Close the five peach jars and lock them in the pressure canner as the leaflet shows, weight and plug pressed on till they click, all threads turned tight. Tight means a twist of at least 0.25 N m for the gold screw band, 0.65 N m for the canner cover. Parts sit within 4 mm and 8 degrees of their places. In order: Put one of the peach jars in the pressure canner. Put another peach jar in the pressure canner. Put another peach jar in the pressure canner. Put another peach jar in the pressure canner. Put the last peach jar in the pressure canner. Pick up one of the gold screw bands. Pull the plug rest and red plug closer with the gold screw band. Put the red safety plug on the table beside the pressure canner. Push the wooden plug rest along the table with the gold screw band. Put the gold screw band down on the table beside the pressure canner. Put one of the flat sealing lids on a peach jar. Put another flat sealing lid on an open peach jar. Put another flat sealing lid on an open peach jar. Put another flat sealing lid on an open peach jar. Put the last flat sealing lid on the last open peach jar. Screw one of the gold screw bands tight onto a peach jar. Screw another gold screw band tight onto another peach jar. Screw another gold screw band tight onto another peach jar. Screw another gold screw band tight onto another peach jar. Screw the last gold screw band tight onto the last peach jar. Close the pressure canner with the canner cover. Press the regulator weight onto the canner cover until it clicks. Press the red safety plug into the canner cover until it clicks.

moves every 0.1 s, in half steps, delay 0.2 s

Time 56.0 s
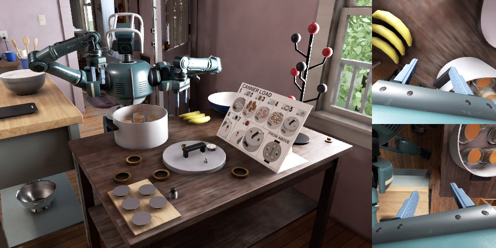C523 R390595610500600499573500432072e320568605 L497625610499600500446500416072e542586668

L560522514499568498500
L537514509499544498500
L517506505502520499500
hold
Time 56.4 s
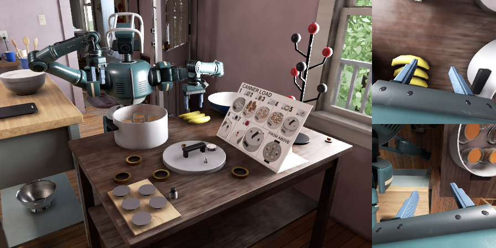C523 R390595610500600500573500432072e320568605 L512631614499600500408499462072e547594678

L500500500500500500500
hold
hold
L498480497500472500512
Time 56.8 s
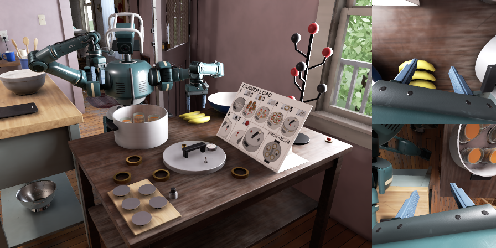C523 R390595610500600500573500431072e320568605 L515632614500600500405500470072e547595680

L498460494500442500500
L497444492500420500500e492472486
L496438495502408499500e490466487
L496434495502402499500e489464486
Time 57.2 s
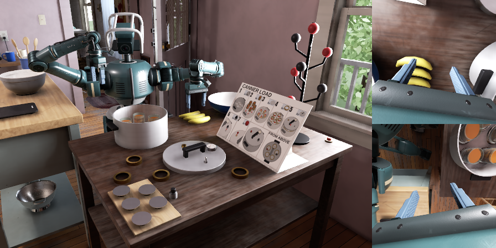C523 R390595610500600500573500431072e320568605 L514628614499600500413500451082e546593679

L499434496500402500500e489466489
L505438496500402500500e488460497
L510442497500402500500e485452504
L519444498500402497500e483448511
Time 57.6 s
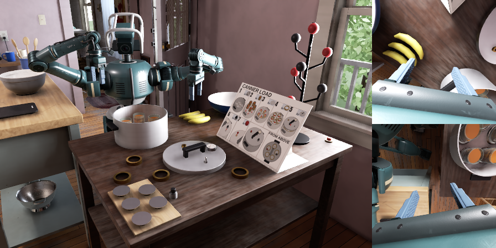C523 R390595610500600499573500431072e320568605 L514614613500600500464500407084e544586676

L526448500500402497500e482448516
L535454503500402500500e482452522
L545458505500402500500e484460525
L556464510500402500500e490476520
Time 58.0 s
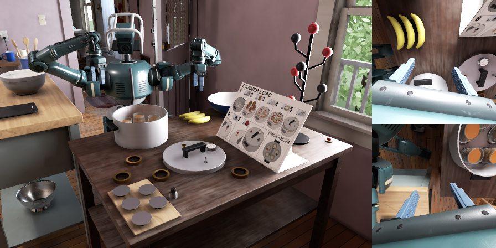C523 R390595610500600500573500431072e320568605 L517602613500600500535500406084e541575678

L565470512499402498500e498490517
L581478515499402498500e502498516
L593484518502402499500e501500514
L609492522502402499500e503504513
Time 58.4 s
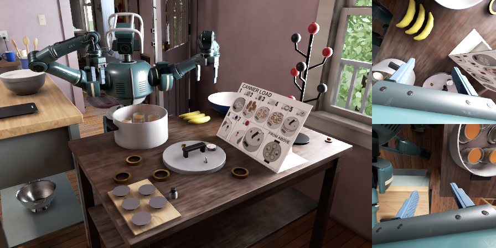C523 R390595610500600500573500431072e320568605 L529594614500600500588500453084e539570682

L619496526500402497500e503506508
L623500528499402498500e503504500
L625502526500402500500
L625500526502404499500
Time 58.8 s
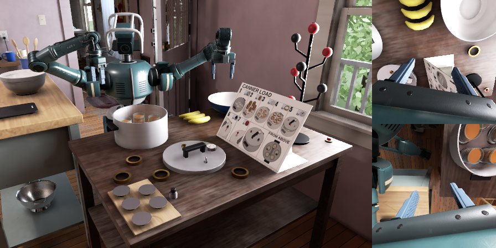C523 R390595610500600500573500431072e320568605 L551591619500600500597500523084e539570685

L619500526502408496500
L599500522500424497500
L572502514500444497500
L541502506500470497500
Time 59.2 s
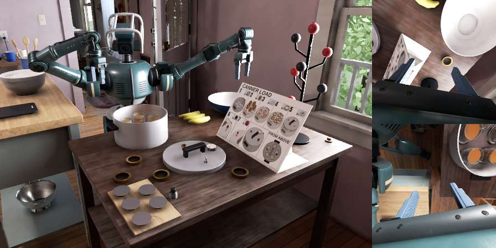C523 R390595610500600499573500431072e320568605 L577591624499600500558501581084e538570679

hold
hold
hold
hold
